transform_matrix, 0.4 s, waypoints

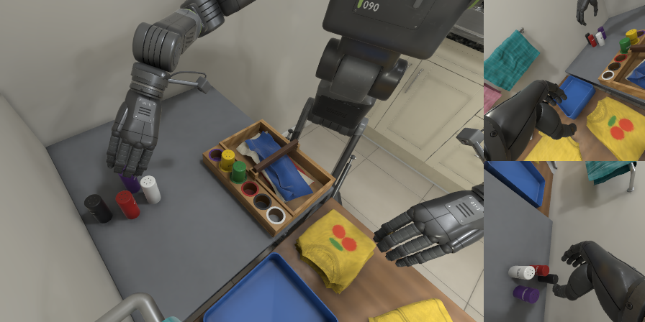R 612 -339 189, 28 -36 -89, 79 62 0, 54, tips 15 12 124, 21 81 125, 4 81 126, -13 82 121, -27 83 109. L 510 179 193, 12 -12 -99, -69 70 -17, 55, tips 15 -12 124, 21 -82 125, 4 -82 125, -13 -83 122, -27 -85 109. Base. Camera 810 -18 608, -58 -24 -78, -47 88 8
right matrix: -0.550 0.786 0.282 0.612 0.700 0.618 -0.356 -0.339 -0.454 0.001 -0.891 0.189; gripper: 0.054; thumb: 0.015 0.012 0.124; index: 0.021 0.081 0.125; middle: 0.004 0.081 0.126; ring: -0.013 0.082 0.121; little: -0.027 0.083 0.109
left matrix: -0.712 -0.692 0.121 0.510 -0.703 0.701 -0.123 0.179 0.000 -0.172 -0.985 0.193; gripper: 0.055; thumb: 0.015 -0.012 0.124; index: 0.021 -0.082 0.125; middle: 0.004 -0.082 0.125; ring: -0.013 -0.083 0.122; little: -0.027 -0.085 0.109
base: 0.000 0.000 0.000

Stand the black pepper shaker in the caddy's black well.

right matrix: -0.631 0.661 0.405 0.656 0.558 0.750 -0.355 -0.373 -0.539 0.002 -0.843 0.196; index: 0.021 0.080 0.125; ring: -0.013 0.081 0.121
left matrix: -0.701 -0.703 0.123 0.510 -0.713 0.690 -0.122 0.179 0.001 -0.173 -0.985 0.193; gripper: 0.056; index: 0.021 -0.081 0.125; ring: -0.012 -0.081 0.122
